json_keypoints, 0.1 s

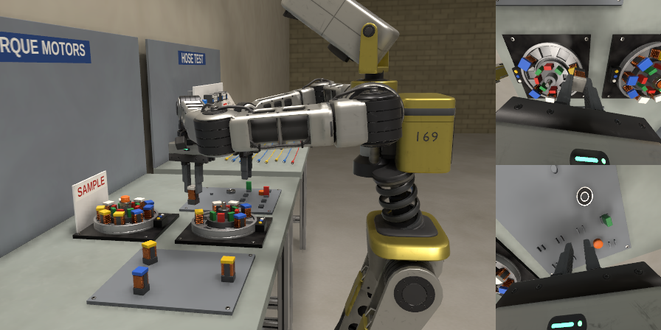R 412 -346 77, 0 0 -100, -20 -98 0, 21. L 485 -3 119, 0 0 -100, 98 -21 0, 22. Base. Camera 116 1102 422, 19 -96 -21, -98 -19 -2
{"right": {"points": [412.4, -345.5, 197.0, 416.5, -325.6, 77.0, 408.2, -365.5, 77.0]}, "left": {"points": [484.7, -3.5, 239.0, 505.2, -7.5, 119.0, 464.5, 1.2, 119.0]}, "base": [0.0, 0.0, 0.000]}

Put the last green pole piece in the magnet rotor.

{"right": {"points": [417.1, -388.9, 190.8, 418.9, -368.5, 70.8, 415.0, -409.2, 70.8]}, "left": {"points": [478.6, -36.1, 236.2, 488.6, -39.1, 116.2, 469.4, -33.5, 116.2]}}
